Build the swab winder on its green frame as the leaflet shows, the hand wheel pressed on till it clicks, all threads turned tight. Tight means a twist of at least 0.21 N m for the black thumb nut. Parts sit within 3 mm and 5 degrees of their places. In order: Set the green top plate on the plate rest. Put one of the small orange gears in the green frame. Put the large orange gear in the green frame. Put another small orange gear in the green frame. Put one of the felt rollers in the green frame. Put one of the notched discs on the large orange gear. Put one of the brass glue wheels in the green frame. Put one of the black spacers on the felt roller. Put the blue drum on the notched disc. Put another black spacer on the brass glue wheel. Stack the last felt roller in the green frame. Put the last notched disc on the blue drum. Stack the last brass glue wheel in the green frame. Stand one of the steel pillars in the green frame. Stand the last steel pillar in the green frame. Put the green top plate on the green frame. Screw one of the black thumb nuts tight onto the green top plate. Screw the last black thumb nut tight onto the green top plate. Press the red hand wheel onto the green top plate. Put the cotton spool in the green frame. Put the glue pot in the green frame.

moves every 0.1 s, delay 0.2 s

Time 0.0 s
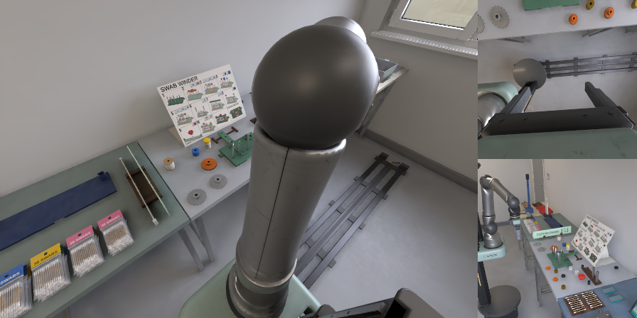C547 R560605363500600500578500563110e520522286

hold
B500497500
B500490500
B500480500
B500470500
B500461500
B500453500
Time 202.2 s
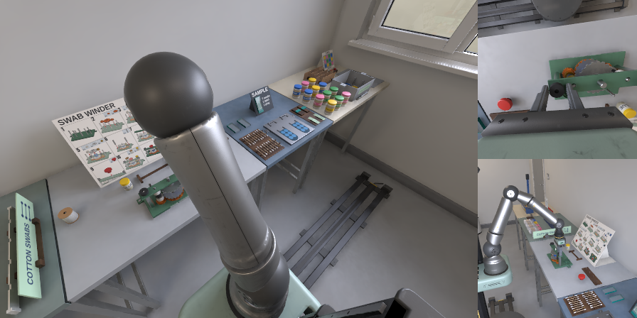C547 R457644367500600500420500440035e485531300

R500500500500457500500
R500500500500447500500
R501500500500446500500
R500500500500446500500
R500500500500446500500
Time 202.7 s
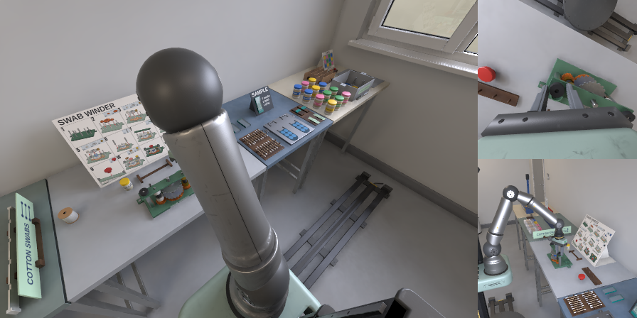C547 R457644367500600500473500404035e487531301

R500500500500446500500
R500500500500446500500
R500500500500446500500
R500500500500446500500
R500500500500446500500
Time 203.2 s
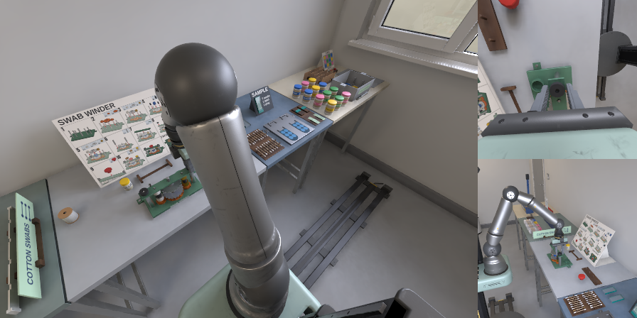C547 R457644367500600500568500427035e492530304

R500500500500446500500
R500500500500445500500
R500500500500445500500
R500500500501446500500
R500500500501446500500
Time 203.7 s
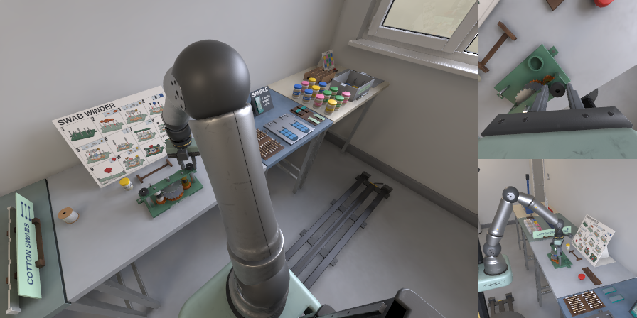C547 R457644367500600500598500521035e496530307

R500500500500446499500e511501507
R500500500500446499500
R501500500500446500500
R500500499500446500500
R500500500500446500500
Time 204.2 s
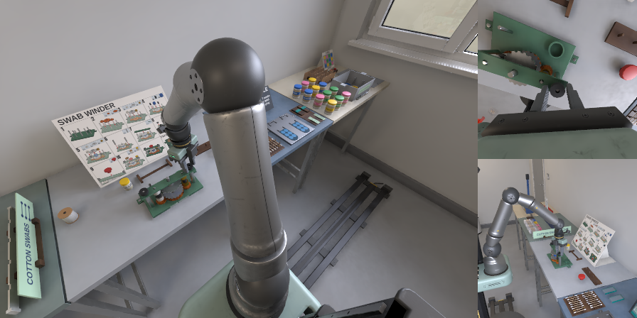C547 R457644367500600500533500594035e501531310

R500500500500446500500
R500500500500446500500
R500500500500446500500
R500500501500446500500
R500500500500446500500
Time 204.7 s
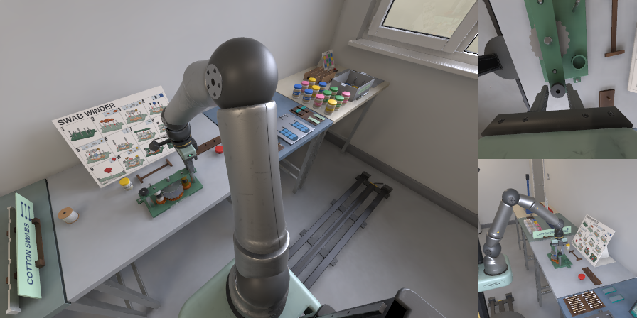C547 R457644367500600500436500577035e506531313

R500501500500446500500
R500500500501449500500
R500500500501468500500
R500500500500489500500
hold
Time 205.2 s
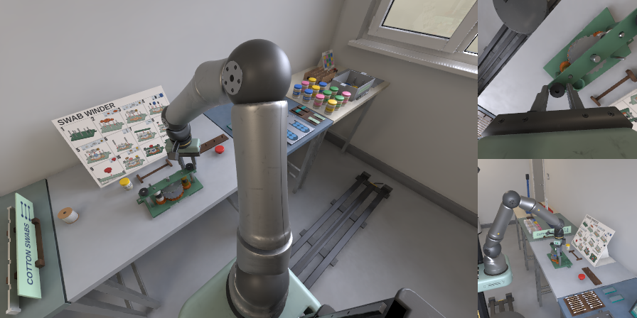C547 R457644367500600500400500492035e512533317

R500500500500501500488
hold
R500500500500500500500
hold
R500500500500504500495
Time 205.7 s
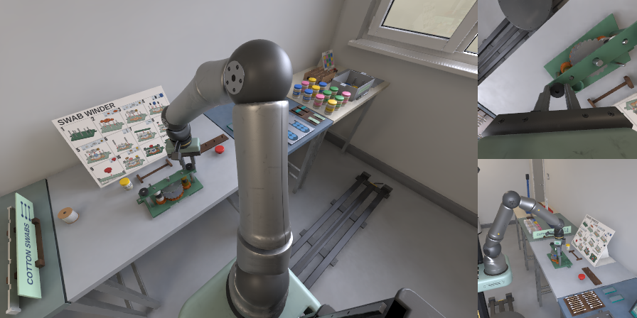C547 R457644367500600500401500488027e512533317

R500500500500523500500
R500500500500543500500
R500500500500553500500
R500500500500555500500
R500500500500555500500
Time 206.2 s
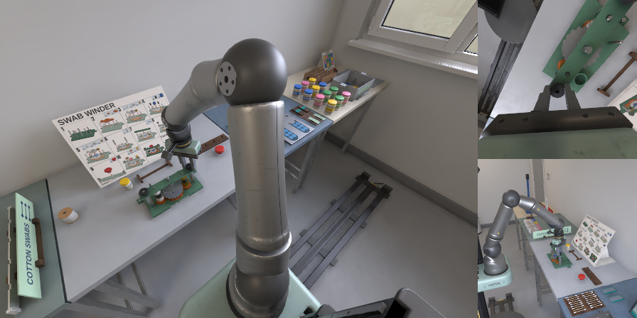C547 R457644367500600500405500531027e510532316

R500500500500554500500
R500500500500554501500
R500500499500555501500
R500500499500555500500
R500500499500554500500
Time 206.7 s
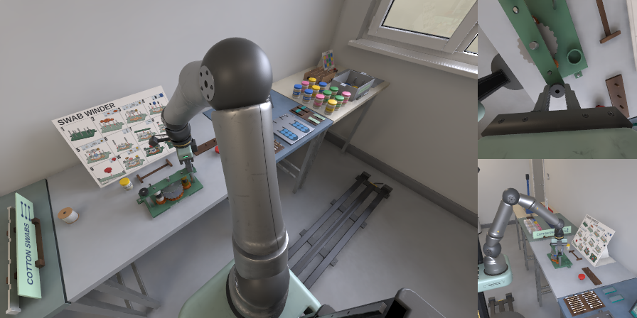C547 R457644367500600500478500598027e504531312

R501500499500554500500
R501500499500555500500
R500500499500555500500
R500500499500555500500
R500500499500555500500
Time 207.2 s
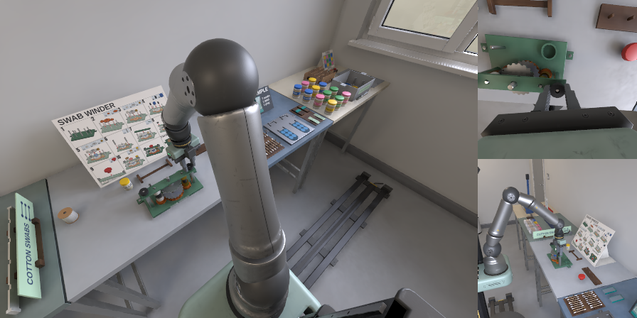C547 R457644367500600500573500568027e499530308

R500500499500554500500
R500500499500554500500
R500500499500554500500e495499497
R500500499500555500500
R500500499500555500500
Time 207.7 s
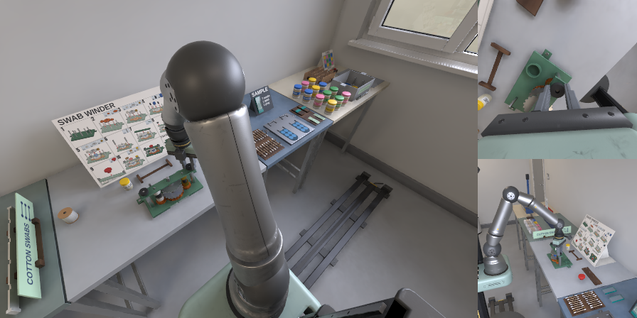C547 R457644368500600500596500472027e495530306

R500500499500555500500
R499500499500555500500
R499500499500554500500
R499500499500554500500
R499500499500555501500
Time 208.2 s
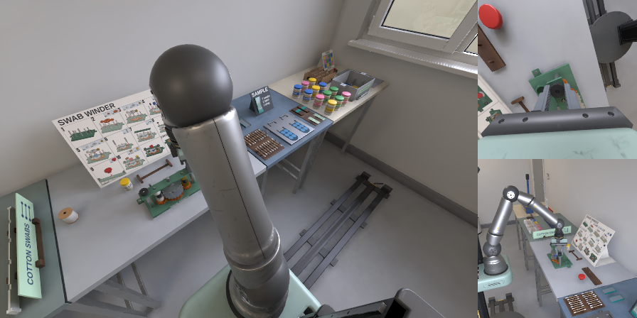C547 R457644367500600500524500403027e491531303

R499500499500555501500
R499500499500554500500
R499500499500551500500
R499500500500532500500
R499500500500511500500
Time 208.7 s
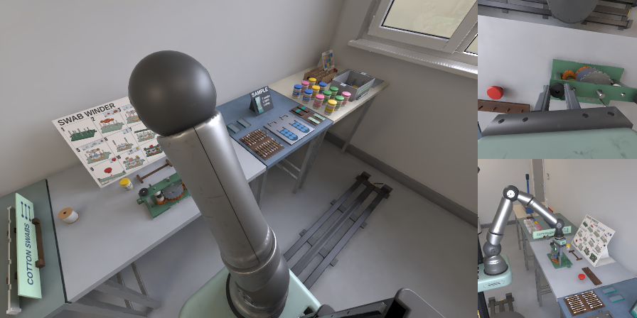C547 R457644367500600500430500429027e485531300

hold
hold
R499500500500499500510
R499500500500499500508
hold
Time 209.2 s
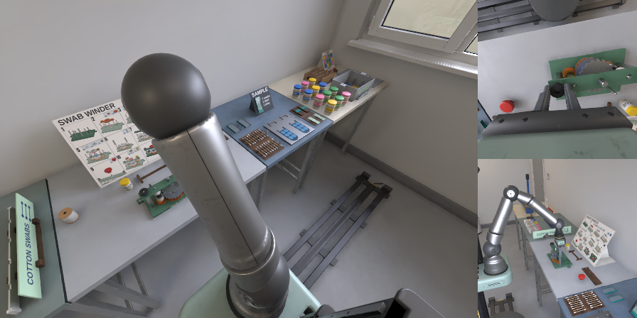C547 R457644367500600500417500444027e484532299

hold
R501500500500488500500
R501500500500466500500
R501500500500451500500
R500500500500446500500
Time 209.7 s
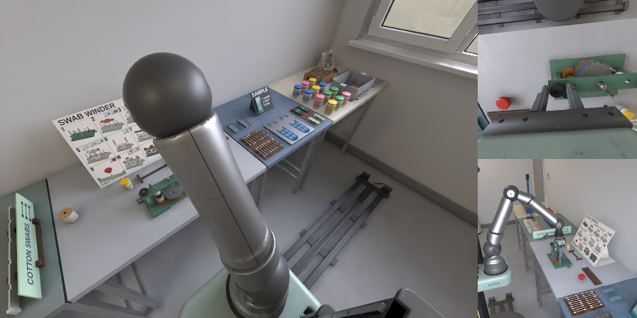C547 R457644367500600500427500432035e484531300

R499500500500446500500
R500500500500446500500
R500500500500446500500
R500500500500446500500
R500500500500445500500
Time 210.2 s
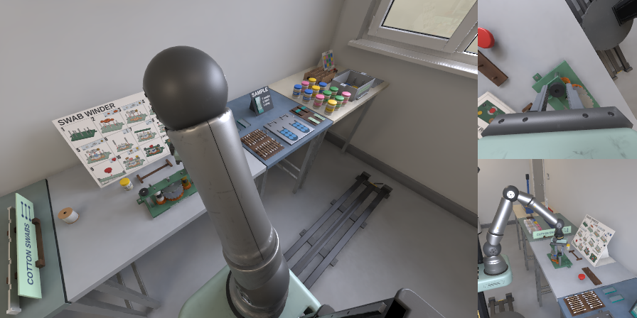C547 R457644367500600500519500402035e489531302

R500500500500445500500
R500500500500446500500
R500500500500446500500
R500500500500446500500e511500507
R500500500500446499500
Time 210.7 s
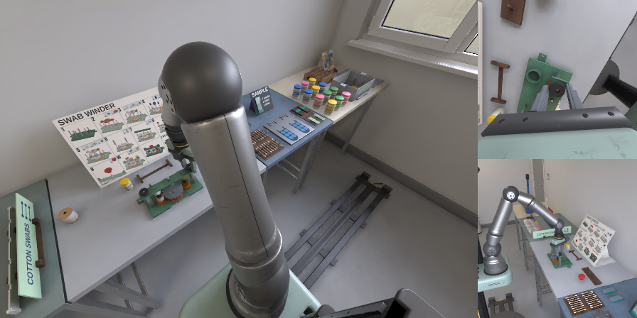C547 R457644367500600500594500466035e494530305

R501500500500446499500
R500500499500446500500
R500500500500446500500
R500500500500446500500
R500500500500446500500
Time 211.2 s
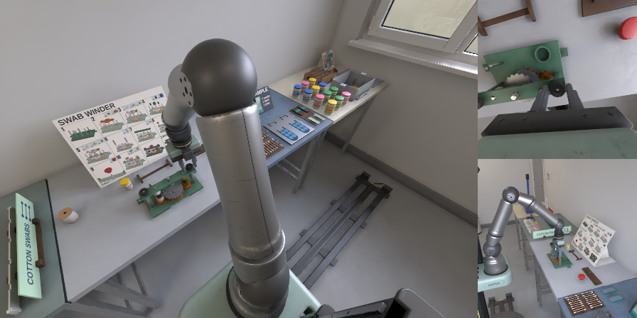C547 R457644367500600500578500563035e499530308

R500500500500446500500
R500501500500446500500
R500500500500446500500
R500500500500446500500
R500500500500446500500
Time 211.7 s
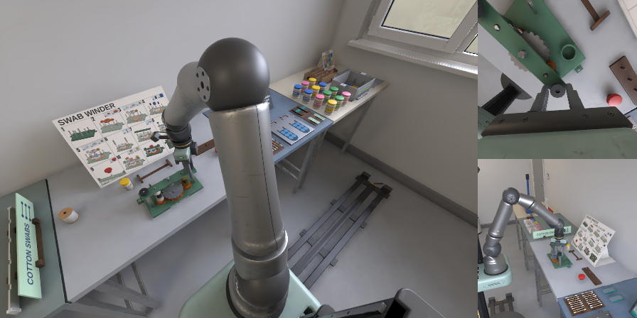C547 R457644367500600500487500599035e503531311

R500500500501446500500
R500500500501445500500
R500500500500445500500e513504510
R500500500500446499500
R500500500500459500500
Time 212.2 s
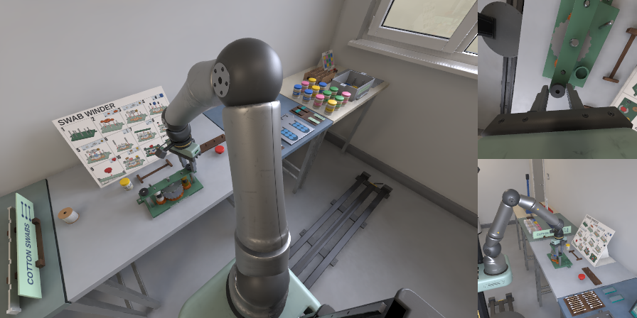C547 R457644367500600500408500539035e508532314

R500500500500480500500
hold
hold
R500500500500501500488
hold
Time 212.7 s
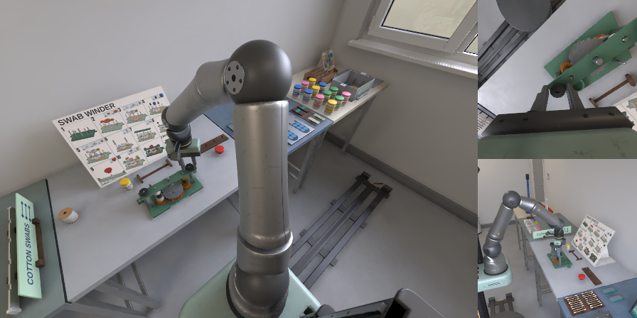C547 R458644367500600500400500491035e512533318

hold
hold
R500500500500512500493
R500500500500534500500
R500500500500549500500
R500501500500554500500
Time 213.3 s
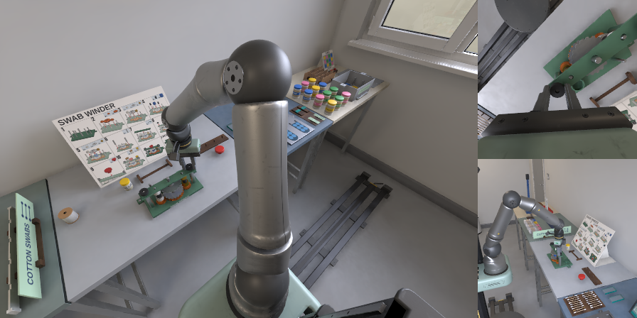C547 R457644367500600500400500499029e512533317

R500500500500555501500
R500500500500554501500
R500500500500554500500
R500500500500554500500
R500500499500554500500
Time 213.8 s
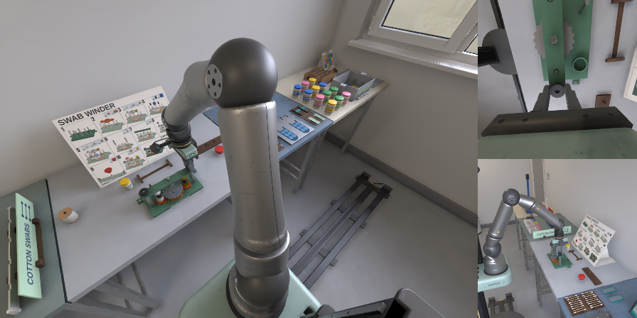C547 R457644367500600500444500583029e506532313

R500500499500555500500
R500500499500555500500
R500500499500554500500
R500500499500554500500
R500500499500554500500
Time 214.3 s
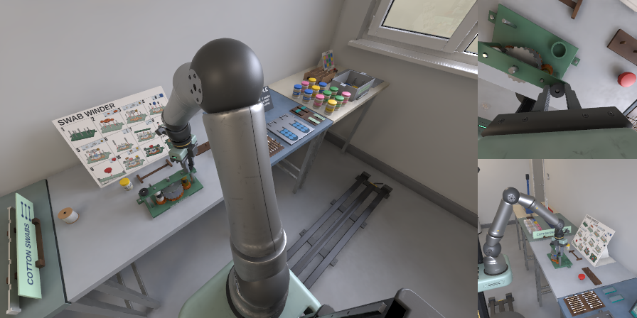C547 R457644367500600500543500590029e500531310

R500500499500554500500
R500500499500554500500
R500500499500555500500
R500500499500555500500
R500500499500554500500
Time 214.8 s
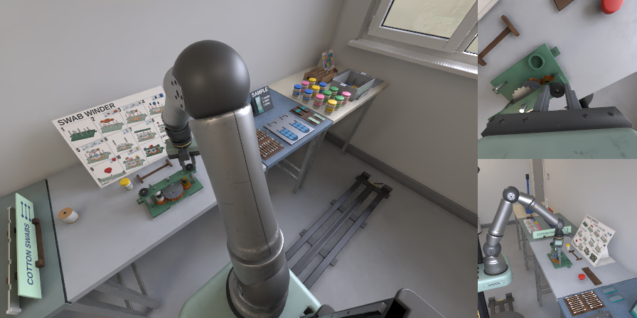C547 R457644368500600500599500510029e496530307

R500500499500554501500
R500500499500554501500e496500496
R500500499500554500500
R499500499500554500500
R499500499500555500500
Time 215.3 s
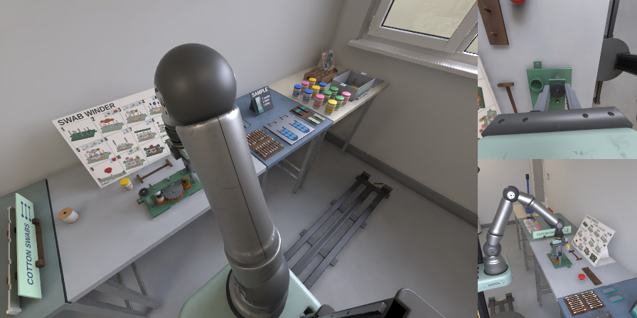C547 R458644368500600500560500420029e492531304

R499500499500555500500
R499500499500554500500
R499500499500554500500
R499500499500554500500
R499500499500542500500
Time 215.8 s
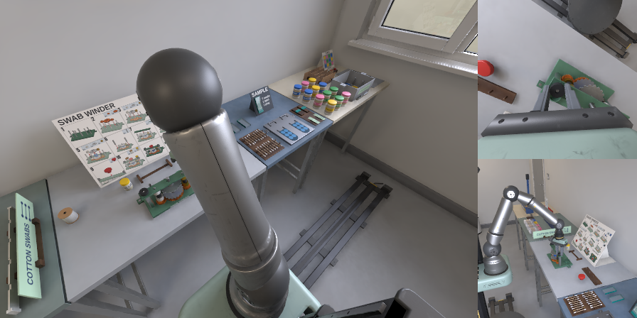C547 R457644367500600500462500408029e487531301

R500500500500520500500
hold
hold
R499500499500500500510
R499500499500500500506
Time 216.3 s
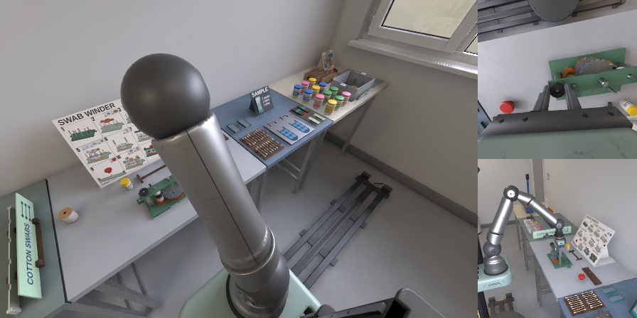C547 R458644367500600500417500444029e484532300

R500500500500496500500
R501500501500478500500
R500500500500459500500
R500500500500450500500
R500500500500448500500
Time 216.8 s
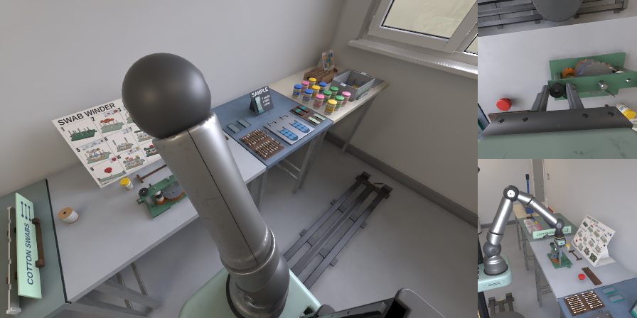C547 R457644367500600500425500433035e484532300

R500500500500448500500
R500500500500448500500
R500500500500448500500
R500500500500449500500
R501500500500449500500
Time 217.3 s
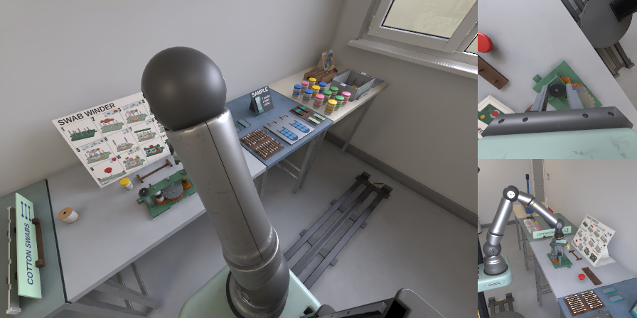C547 R457644367500600500513500401035e489531303

R501500500500448500500
R500500500500448500500
R500500500500448500500
R500500500500449500500e511500507
R500500500500449500500
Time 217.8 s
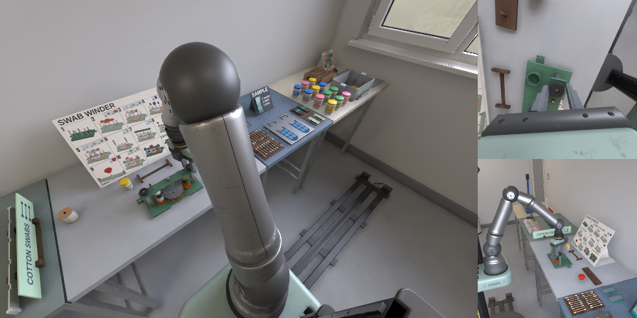C547 R457645367500600500590500456035e493530305

R500500501500448500500
R499500500500448499500
R500500500500448499500
R500500500500448500500
R501500500500449500500
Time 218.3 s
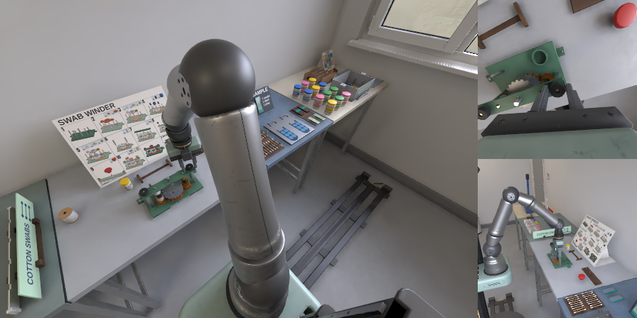C547 R457645367500600500587500550035e498530308

R500500500500449500500
R500500500500448500500
R500501500500448500500
R500501499500448499500
R500500500500449499500
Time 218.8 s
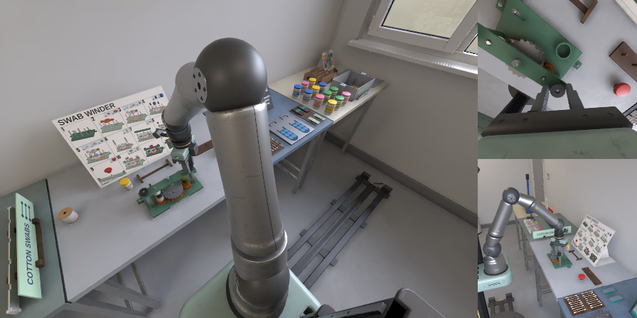C547 R457644367500600500507500600035e503531311

R500499500500449500500
R500500500500452500500
R500500500500470500500
R500500500500489500500
R500500500
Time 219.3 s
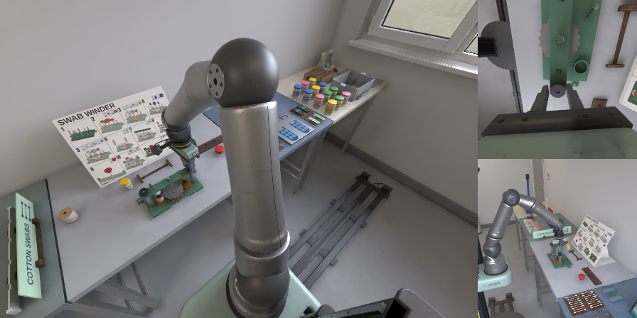C547 R457644367500600500422500563035e507532314

R500500500500501500485
hold
R500500500500500500500
hold
R500500500500504500500
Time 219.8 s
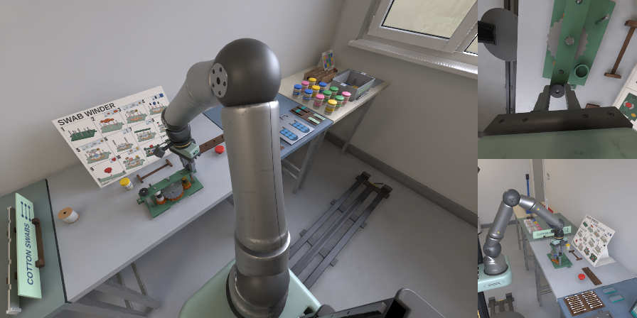C547 R457645367500600500417500556027e508532314

R500500500500523500490
R500500500500543500500
R500500500500551500500
R500500500500553500500
R501500500500554500500
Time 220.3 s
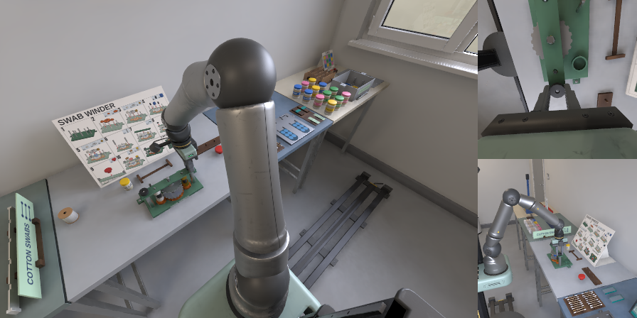C547 R457645367500600500448500585027e506532313

R501500499500554501500
R501500499500553500500
R501500499500553500500
R501500499500554500500
R501500499499554500500
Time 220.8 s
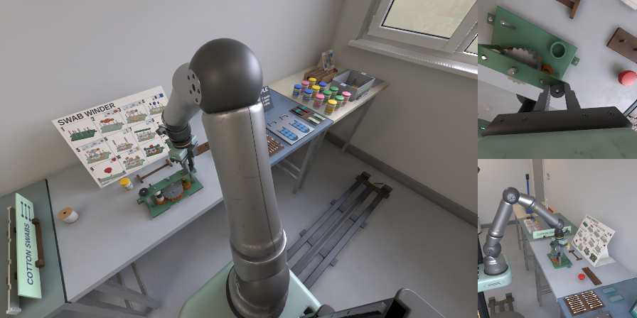C547 R457645367500600500545500589027e501531310

R500500499499553500500
R500500499500553500500e495500497
R500500499500554501500
R500500499500554501500
R500500499500553501500
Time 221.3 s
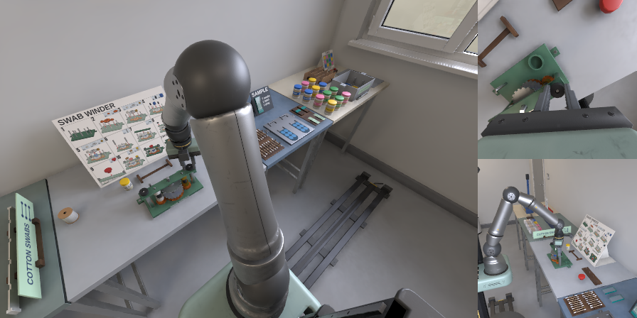C547 R457645368500600500600500509027e496531307

R500500499500549501500
R500500499500531501500
R499500499500512501500
hold
hold
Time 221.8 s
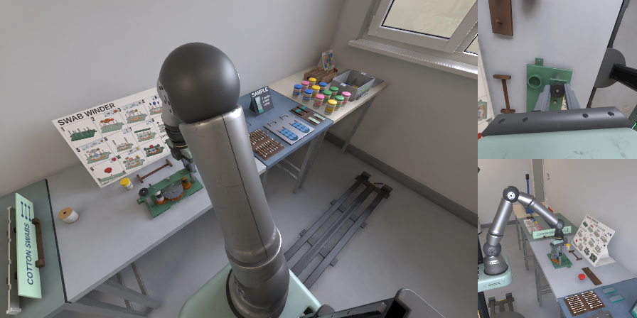C547 R458645368500600500578500438027e493531305

R500500499500502500511
hold
hold
R500500500
hold
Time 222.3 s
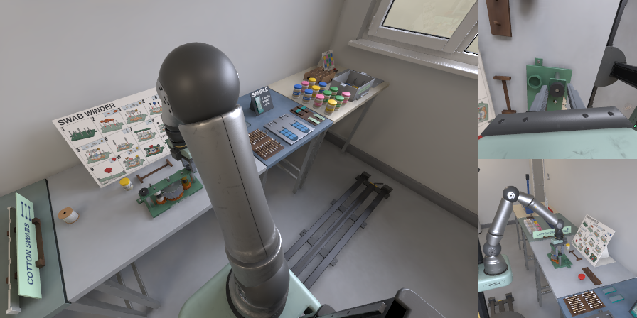C547 R457645367500600500577500436038e493531305

hold
R500491501500499500500
R501483502500496500500
R504482506500488500500
R506488511500480500527
R508498517500470500500
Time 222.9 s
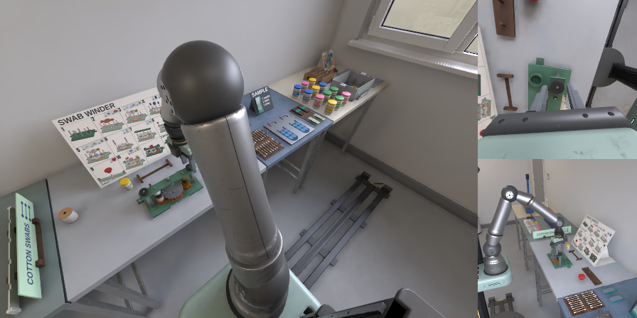C547 R458640368500600500580500440038e494530304

R511507522500462500500
R513512524500458500500
R513511524500456500500
R512511524500456500500
R512512525500456500500
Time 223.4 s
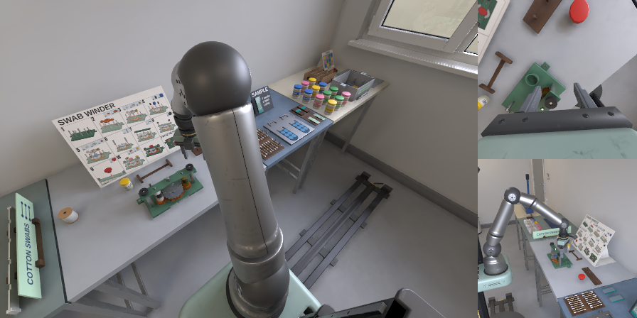C547 R463641379500600500600500501065e497532310

R513511525500456500500
R513511524500456500500
R513511524501456500500
R512511524501456500500
R512511524500456500500
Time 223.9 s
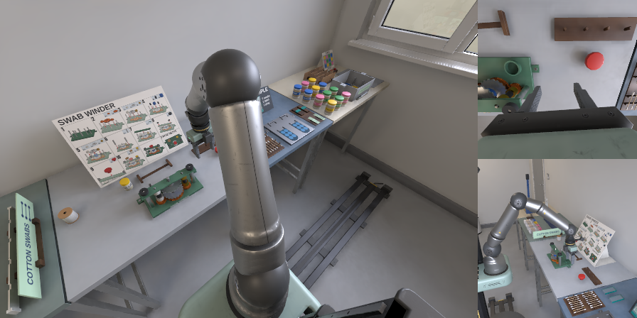C547 R470648392500600500566500575065e502538323

R513511524500456500500
R513511525501456500500
R513511524501457500500e519518522
R512510523500458500500
R511509522500461500500
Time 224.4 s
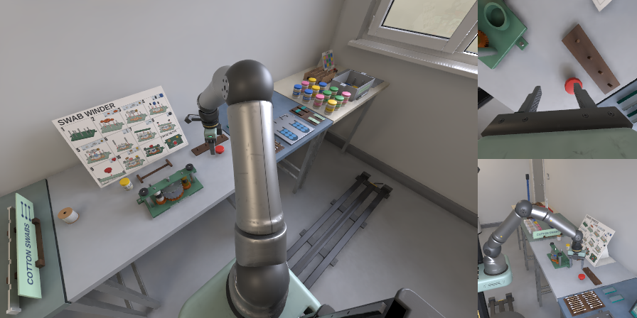C547 R477654405500600500489500599065e510546335

R508508516501470500500
R506505510501481500500
R503502505500490500500
R500501502500497500500
hold
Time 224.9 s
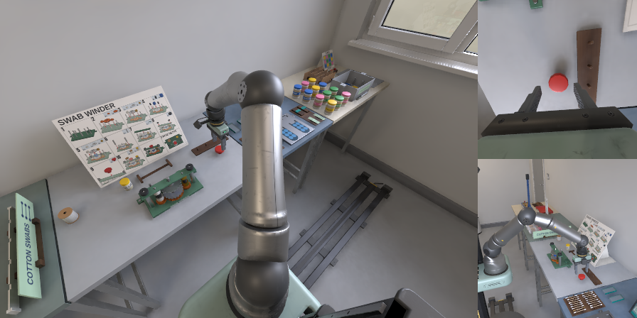C547 R482657414500600500438500579065e517554343

hold
hold
R500507500500500500497
R499514500
R499519500
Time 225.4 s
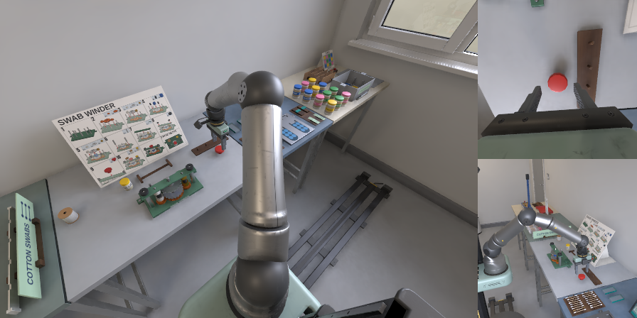C547 R482658414500600500437500578065e517554344

R499518500
R500513500
R500506500
hold
hold
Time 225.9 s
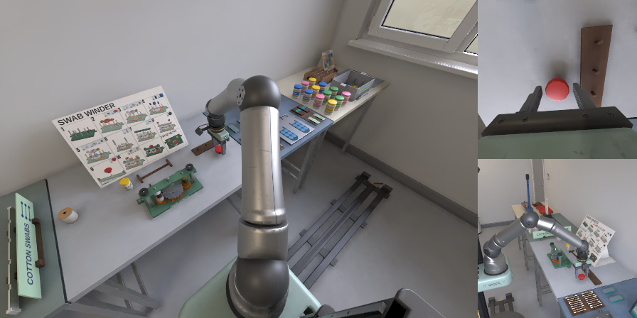C547 R482666414500600500437500578062e517558346

R500500500500500500477
hold
hold
hold
hold
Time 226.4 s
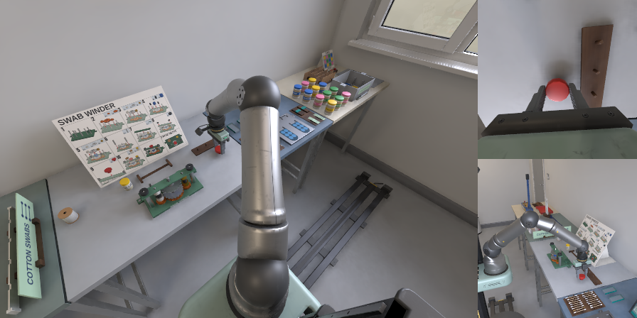C547 R482666414500600500437500578046e517558347

hold
R497492496500500500490
R493483490
R486475479
R480472471
R476470465
R475471464
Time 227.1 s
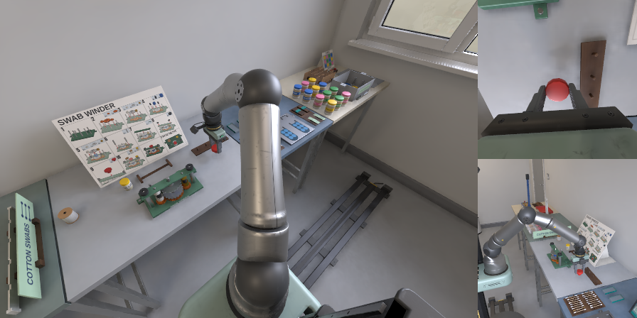C547 R477658408500600500437499578045e516553342

R475471463
R475472463
R475474462
R474477461
R472482459
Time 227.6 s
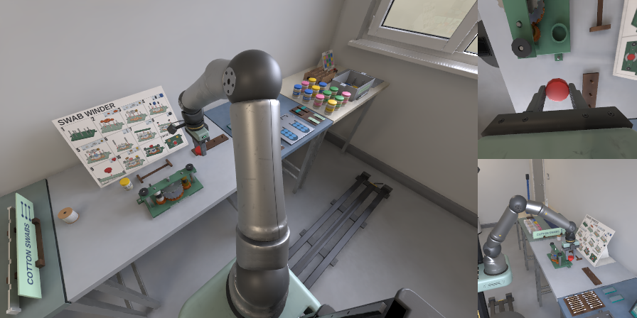C547 R464642388500600501437499578045e511539327

R471487458
R471492458
R471496458
R473500461
R478502467
